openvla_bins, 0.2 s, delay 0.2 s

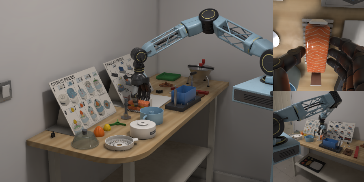R 19 58 2448, 2 95 30, 47 -27 84, 55, tips 0 -43 176, 30 35 178, 0 35 178, -30 35 178. Base. Camera 813, 0 -96 -28

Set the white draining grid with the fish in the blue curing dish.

128 121 126 128 128 128 99 128 129 128 128 130 128 128 129 128 128 129 128 128 128 128
